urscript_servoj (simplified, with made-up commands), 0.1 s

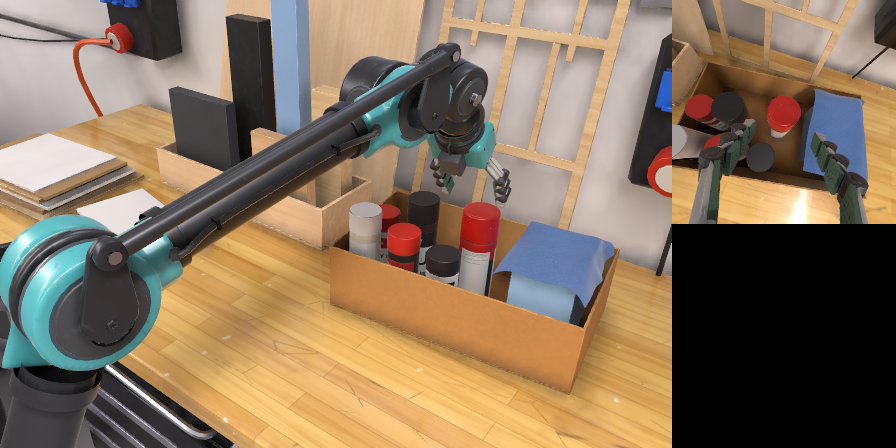R joints -35 26 78 11 57 -19, 863 462 265, 36 44 -82, 78 -63 0, 77. Camera 542 -395 714, 10 86 -50, 99 -12 0
servoj([-0.6062, 0.4540, 1.3620, 0.1890, 0.9937, -0.3368])
rq_move(85)

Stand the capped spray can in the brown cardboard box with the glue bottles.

halt
